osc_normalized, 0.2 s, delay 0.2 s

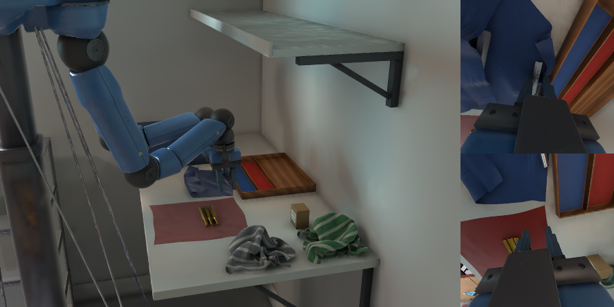R 478 -10 64, 5 -1 -100, 100 -7 5, 32. L 517 177 28, 25 -2 -97, 97 9 24, 21. Base. Camera 71 -1374 709, 28 90 -35, 95 -30 -1

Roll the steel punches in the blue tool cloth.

[0.000, 0.000, 0.000, 0.000, 0.000, 0.000, 0.31, -0.008, 0.001, -0.016, 0.006, 0.059, 0.000, 0.55, 0.000, 0.000, 0.000]
